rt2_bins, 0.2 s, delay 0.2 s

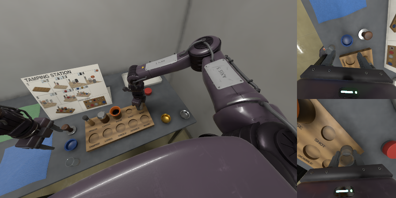R 490 -98 58, 0 0 -100, 79 -61 0, 41. L 394 347 162, 0 0 -100, 94 -35 0, 70. Base. Camera 124 -24 657, 54 -21 -81, -36 -93 0

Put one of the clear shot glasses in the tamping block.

0 128 128 127 128 128 128 166 128 128 128 128 128 128 93 128 128 128
